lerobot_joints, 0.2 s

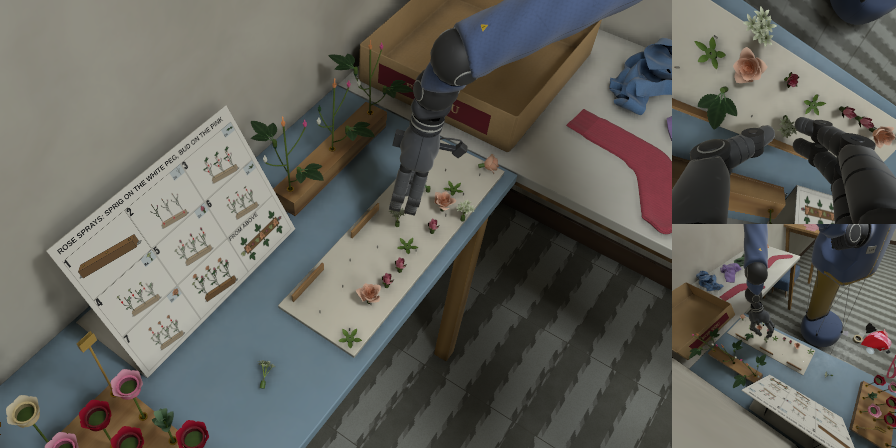R joints 30 128 -71 110 -38 21 32, 277 -886 94, 15 2 -99, 53 84 10, 24, tips 0 -24 177, 15 23 178, -15 23 178. Torso joints 622. Base. Camera 730 -60 1183, -22 -58 -78, -94 35 0
{"j1.pos": 29.8, "j2.pos": 127.9, "j3.pos": -71.4, "j4.pos": 109.9, "j5.pos": -37.6, "j6.pos": 20.7, "j7.pos": 31.7, "grip.pos": 16, "thumb_x.pos": 0.0, "thumb_y.pos": -23.8, "thumb_z.pos": 176.8, "index_x.pos": 15.2, "index_y.pos": 23.2, "index_z.pos": 178.3, "middle_x.pos": -15.2, "middle_y.pos": 23.1, "middle_z.pos": 178.2, "t1.pos": 622.4, "forward.pos": 0.0, "left.pos": 0.0, "turn_left.pos": 0.0}

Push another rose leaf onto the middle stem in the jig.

{"j1.pos": 26.8, "j2.pos": 128.2, "j3.pos": -71.6, "j4.pos": 108.1, "j5.pos": -35.3, "j6.pos": 24.8, "j7.pos": 15.9, "grip.pos": 13, "thumb_x.pos": 0.0, "thumb_y.pos": -20.7, "thumb_z.pos": 176.3, "index_x.pos": 15.2, "index_y.pos": 20.5, "index_z.pos": 177.7, "middle_x.pos": -15.2, "middle_y.pos": 20.5, "middle_z.pos": 177.7, "t1.pos": 622.4, "forward.pos": 0.0, "left.pos": 0.0, "turn_left.pos": 0.0}
